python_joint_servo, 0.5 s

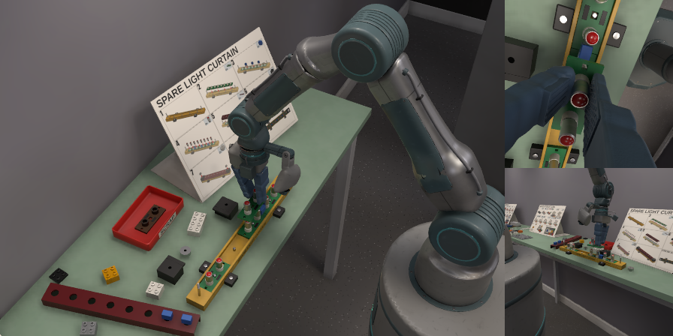R joints 8 33 112 -1 40 -92, 507 -73 97, -9 0 -100, -99 9 9, 15. Torso joints 245. Base. Camera 75 899 1276, 30 -64 -71, -91 -42 0
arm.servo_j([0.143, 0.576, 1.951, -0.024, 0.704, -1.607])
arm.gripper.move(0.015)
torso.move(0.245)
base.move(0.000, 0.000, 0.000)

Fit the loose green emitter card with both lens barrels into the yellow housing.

arm.servo_j([-0.037, 0.643, 1.926, 0.015, 0.693, -1.452])
arm.gripper.move(0.013)
